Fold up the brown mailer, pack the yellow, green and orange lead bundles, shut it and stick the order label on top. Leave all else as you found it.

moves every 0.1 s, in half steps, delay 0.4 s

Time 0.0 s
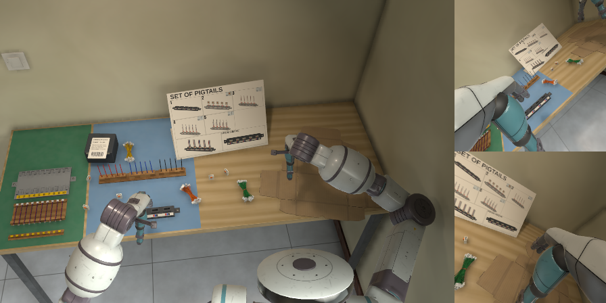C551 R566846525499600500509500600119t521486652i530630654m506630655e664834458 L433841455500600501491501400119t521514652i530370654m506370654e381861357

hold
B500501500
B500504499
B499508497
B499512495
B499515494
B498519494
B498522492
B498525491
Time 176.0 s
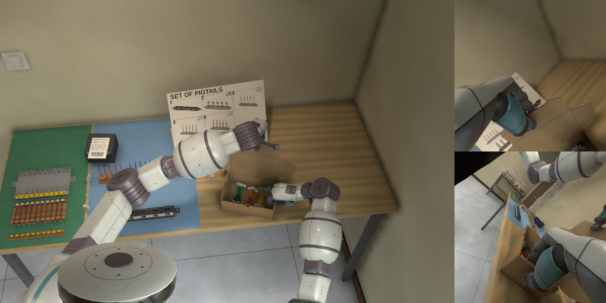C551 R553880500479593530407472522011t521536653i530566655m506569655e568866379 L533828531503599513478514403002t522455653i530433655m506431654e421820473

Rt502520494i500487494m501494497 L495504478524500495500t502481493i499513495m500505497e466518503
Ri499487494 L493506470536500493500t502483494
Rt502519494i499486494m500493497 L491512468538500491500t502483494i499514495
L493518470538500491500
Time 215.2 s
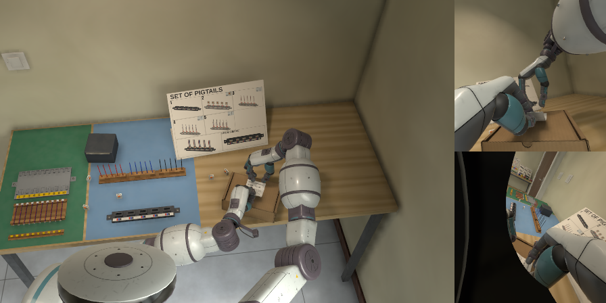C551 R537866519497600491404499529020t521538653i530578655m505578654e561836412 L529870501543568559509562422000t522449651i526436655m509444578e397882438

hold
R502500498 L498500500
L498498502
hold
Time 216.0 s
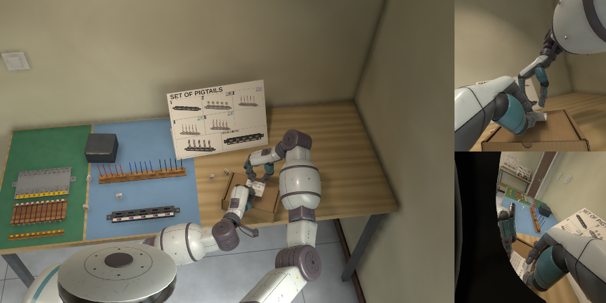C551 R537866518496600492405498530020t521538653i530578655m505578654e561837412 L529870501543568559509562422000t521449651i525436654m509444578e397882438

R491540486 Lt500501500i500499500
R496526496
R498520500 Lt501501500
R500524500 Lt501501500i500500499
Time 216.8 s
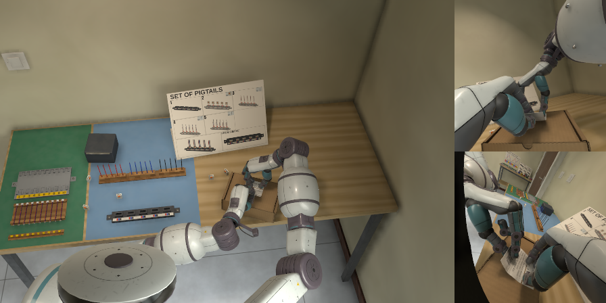C551 R536873516497600495405498530020t521538653i530578655m505578654e562842408 L529869501543568560509562422000t521451651i525434655m509444578e397882438

L502502502t502509502m500500504
L502502500m500500503
Rm500501502 L500500492t503504501m499500507
L499498484t503502501
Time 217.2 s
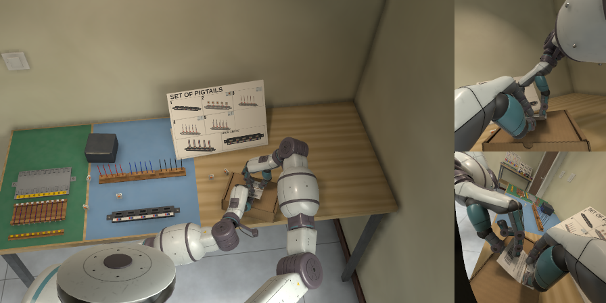C551 R536873516497600495405499530020t522537653i530578655m506578654e562841408 L529869501543568560509562422002t520458652i524426654m509446582e397882438

Rm499502502 L497498476t503501500m500500505
Rt498501499 L495494470m500500502
L493492468
R502524500t495499500m499504502 L491490468t501501500e492504494
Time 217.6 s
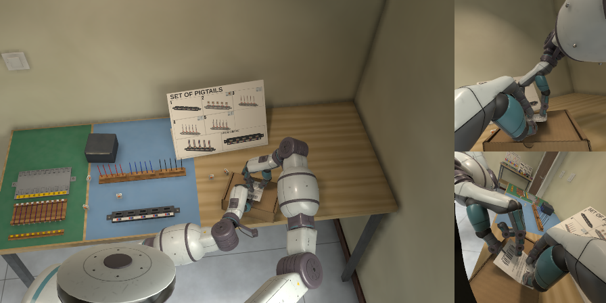C551 R536873516497600495404499530020t522537653i530578655m507577654e562841408 L529870501543568560509563423008t520464654i524425655m509446588e397882438

L489492466t499498500e490504494
Rm500505503 L489494466t498496500e492508492
R502524500498498500500t496497501 L489496462t498495500e494510488
Rt495497501m500506503 L489496464e494510488
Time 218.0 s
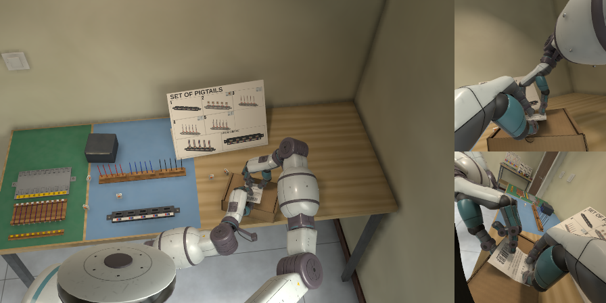C551 R535873516497600496405498530017t523540652i530578655m506576654e562842407 L527869495543568560509563423008t523464654i524425655m508446593e395884435

Rt495496501 L495498480e498506492
R502524502 L500500496e502502498
Rt495495501m500507503 Le502498500
Rt494494501
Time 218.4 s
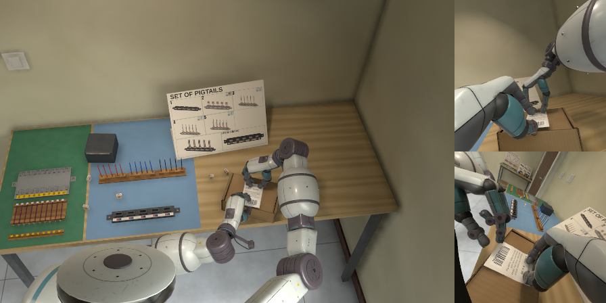C551 R536873516497600496404498529017t523540653i530578655m505576654e562842407 L524867486543568560509563422004t521460654i524425655m508446593e394886433

hold
Rt494493501m500508503
Rt494493501 L502504504
Rt494492501 L504506506
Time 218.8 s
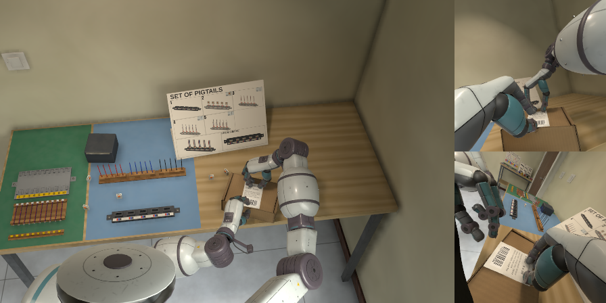C551 R536873516497600496404498529017t523540653i530578655m506577654e562842407 L524866484543568560509563422003t521459654i524425655m508446593e394886433

hold
Rt494492501m501509503
Rt494492501
Rt494491501
R498518498500500500500 L494500506500502504500t500502500i500498500
R490500492506498498500t494491502m499508504 L470492509499510516500t500505500i499495500
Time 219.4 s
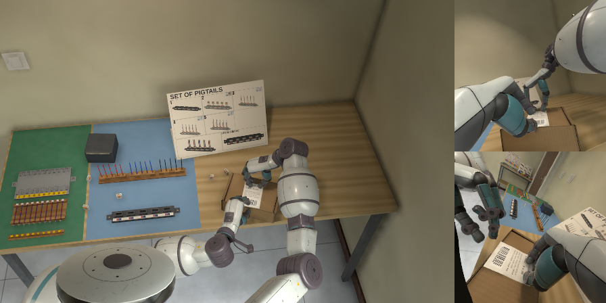C551 R536873516497600496404498530018t522539653i530578655m506578654e562842407 L524867485543568560509563422003t521459654i524425655m508446593e394886432

R483486479508498498500 L446484510501518526500t500509500i499492500e428466543
R477486461t500498501 L432480510501522532500t500510500i499490500e414452553
R480494451t504505499m500496498 L428478507499522532500t500511500i499489500e414446549
R489510460t505507499m500493497 L426476511499522532500t500511500i498489500e410440547
R495524476 L421476517497522532500t500511500i499489500e406434545
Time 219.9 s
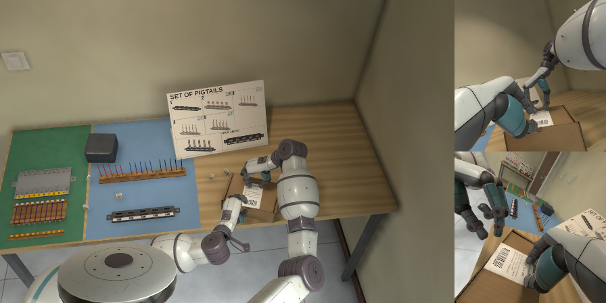C551 R534872514498600499404499529030t516531654i530578655m506585657e565844404 L518865486540572557497563423010t521463654i523421655m508446593e386883437

R498528492 L413476529493522528500t500512500i499489500e399426538
R498520500 L405472539487520524500t500512500i500489500e391420530
R498520500t501501500 L400472546485514517500t500511500i500489500e391420520
L404474551484510511500t500511499i500489499e396424510
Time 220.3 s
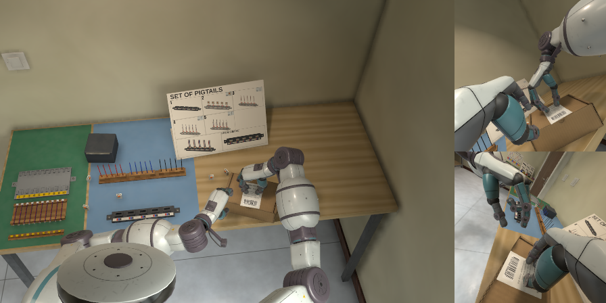C551 R531873506498600500404499529022t520536654i530578655m506580655e568849397 L501860488530580552470560426030t521477654i522407655m508446593e367870447

Rt502501500 L414478549484510509500t500511499i500489499e408430503
R500514500t503501500 L433480540486508507500t500511500i500489500e428442499
R496496490t503502500m500499500 L463490523t500511500i500489500e462468499
R493484478 Lt500511500i500491500
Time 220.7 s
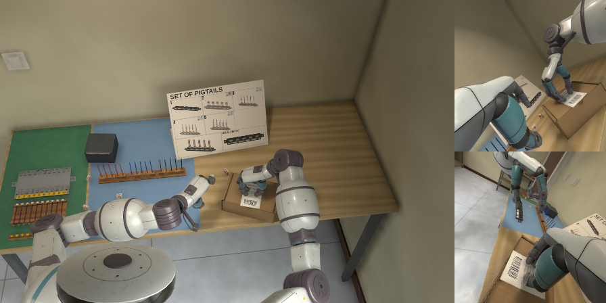C551 R531873506499600500404499529021t520537653i530578655m506579655e568849397 L483855495525587543456550425049t521489654i522394655m508446593e350858451

R489486462502500502500t501501500 Lt500510499i500491499
R488500456t499500500 Lt500508498i500493498
R493516470t499499500
R496520490
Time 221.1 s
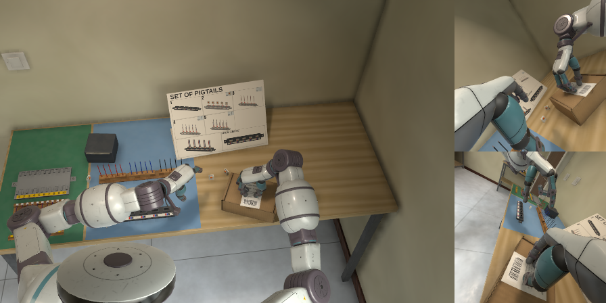C551 R530872504499600499404499529019t522538653i530578655m506578655e569849395 L471852502523591535450542424074t521506653i521377654m508446593e335846452

R498520500
R500520502
R500522502 L500502502
hold
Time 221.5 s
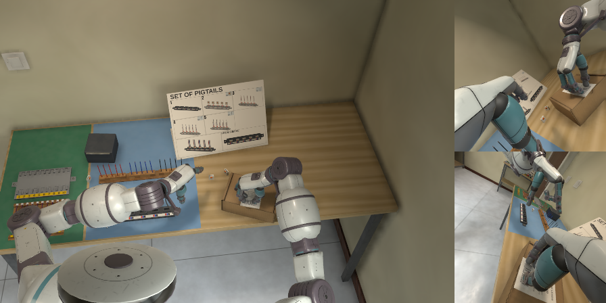C551 R528873497499600501404498529020t522538653i530578655m506578655e571852389 L471852501523591535450542424083t521514652i521374654m508446593e335846452

Ri501501500
R500514502
R500494502
R500478502i500501500
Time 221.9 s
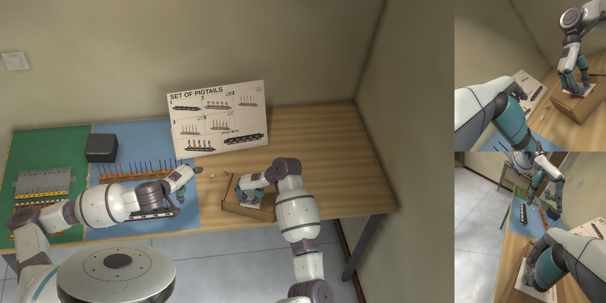C551 R528873497499600500404499529020t521538653i529578655m506578655e571852390 L471852501523591536451542424084t521514651i521374654m508446593e335846452

R500478502
hold
R500500498i500499500
hold
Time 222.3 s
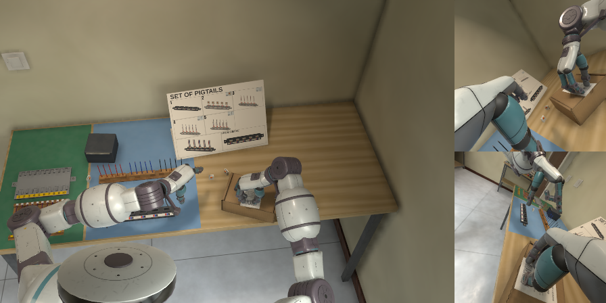C551 R528871498499600500404499529020t521537653i530579655m506578655e571852390 L471852502523591535450542424084t521514651i521374654m508446593e335846452

hold
hold
L500500498
hold
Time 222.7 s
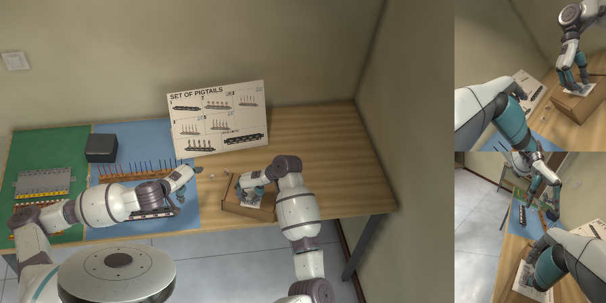C551 R528870497498600500404498529020t521537653i530578655m506578655e571851390 L471852501523591535450542424084t521514651i521374654m508446593e335846452

R500500500 L498500498
hold
L500500500
hold
hold
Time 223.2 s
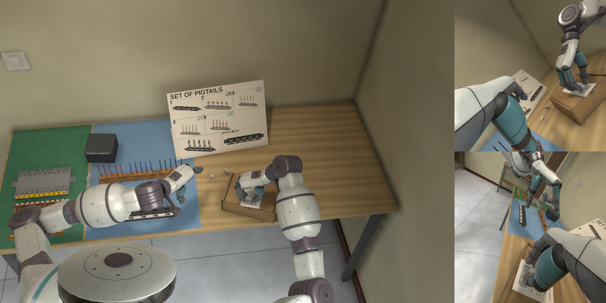C551 R528870497498600500404498529020t521537653i530578655m506578655e571851390 L471852501523591535450542424084t521514651i521374654m508446593e335846452

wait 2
R510458494500504502500t500499500i500502500m500502500
R523418485500510502500t500495500i500505500m500505500
R549416470504522502500t500492500i500508500m500508500
R570444455504532506500t500490500i500510500m500510500
R582460445504538508500t500489500i500511500m500511500e559494410
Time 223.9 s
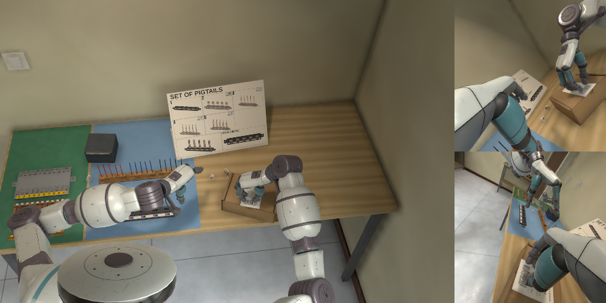C551 R528869497498600500404498529020t521537653i530578655m506578655e572851390 L471852501523591535450542424084t521514651i521374654m508446593e335846451

R584466445504538508500t500489500i500511500m500511500
R582466447504538506500t500489500i500511500m500511500
R580466447504538506500t500489500i500511500m500511500
R580466447504536508500t500489500i500511500m500511500
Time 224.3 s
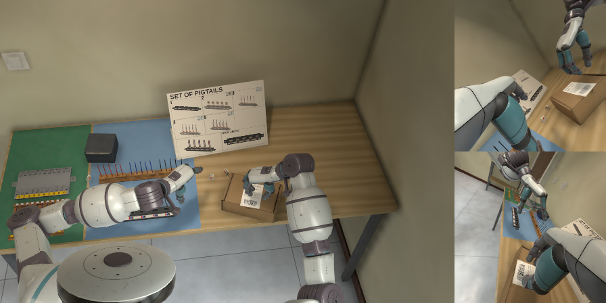C551 R537854492496600503410495543036t521530653i530586655m506586655e579848383 L471852501523591535450542424084t521514651i521374654m508446593e335846451

R576470451504534508500t500489500i500511500m500511500
R547482470502522504500t500489500i500510500m500511500
R516494489t500488500i500510500m500510500
Rt500489500i500510500m500510500
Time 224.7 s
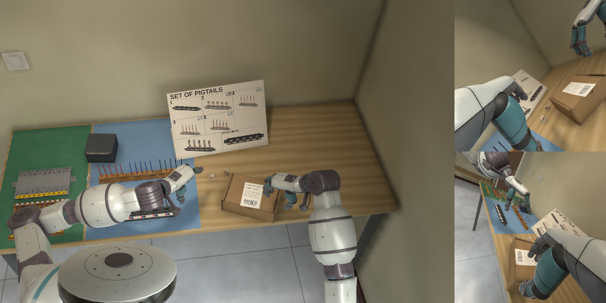C551 R555846480493599508426489567064t521516653i530600655m506601655e590846362 L471852501523591535450542424084t521514651i521374654m508446593e335846451

Rt500489500i499509500m500511500
Rt501490499i499511499m500511500
Rt501492498i500509498m500509499
Ri500505499
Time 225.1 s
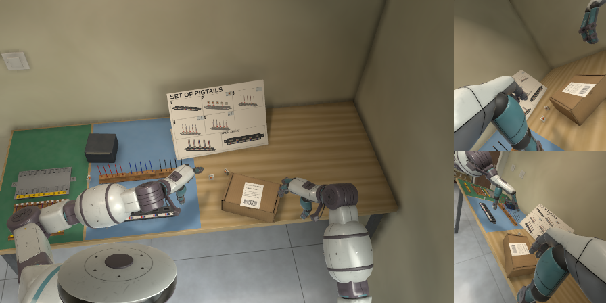C551 R565842473490599511439485578092t521502654i530614655m505615655e595844350 L471852501523591535450542424084t521514651i521374654m508446593e335846451

R500500500
R500500500
hold
hold
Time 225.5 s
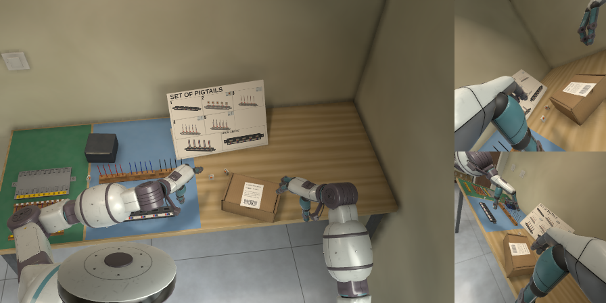C551 R565842473491599511439486578119t522488652i530628654m505629655e595844350 L471852501523591535450542424084t521514651i521374654m508446593e335846451

hold
hold
hold
hold
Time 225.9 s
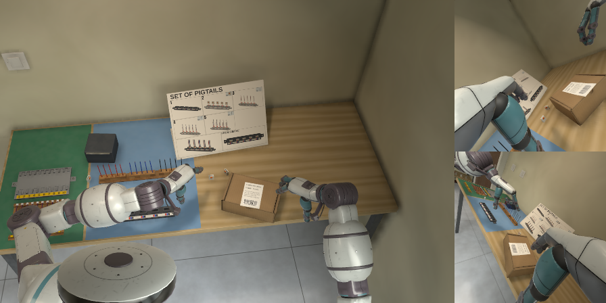C551 R565842473491599511438486578119t522486652i530629654m505630654e595844350 L471852501523591535450542424084t521514651i521374654m508446593e335846451

hold
hold
hold
hold
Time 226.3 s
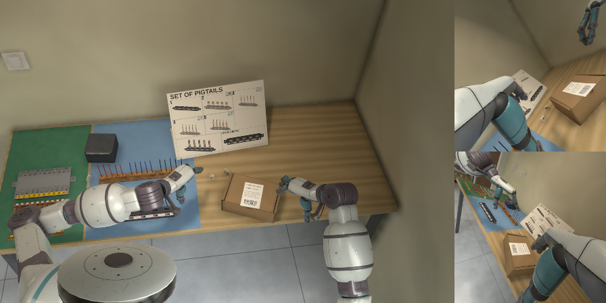C551 R565842473491599511438486578119t522486652i530629654m505630654e595844350 L471852501523591535450542424084t521514651i521374654m508446593e335846451

hold
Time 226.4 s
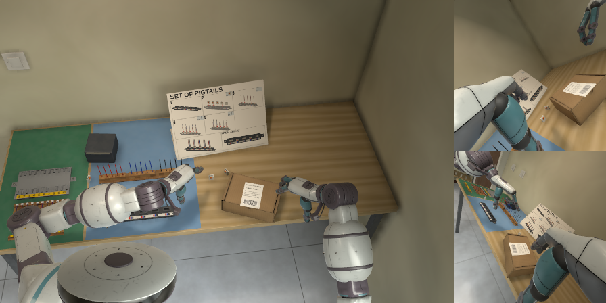C551 R565842473491599511438486578119t522486652i530629654m505630654e595844350 L471852501523591535450542424084t521514651i521374654m508446593e335846451

hold
hold
hold
hold
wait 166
done
